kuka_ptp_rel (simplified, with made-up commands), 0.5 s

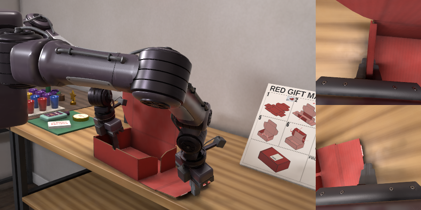R joints 91 65 -119 100 -38 -5 -52, 524 -298 16, 35 21 -91, -7 -97 -25, 0. L joints 94 27 -119 96 -57 -16 -20, 522 110 18, 29 2 -96, 4 -100 -1, 9. Torso joints 758. Base. Camera -219 -995 543, 62 74 -26, 77 -64 3

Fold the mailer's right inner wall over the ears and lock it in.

R: PTP_REL {A1 3.43, A2 1.86, A3 -0.83, A4 -4.19, A5 0.83, A6 17.14, A7 -4.61}
R: GRIP(39.6)
L: PTP_REL {A1 0.15, A2 0.02, A3 0.09, A4 0.12, A5 -0.18, A6 0.07, A7 0.11}
L: GRIP(0.0)
SET_torso({t1 -1.3})
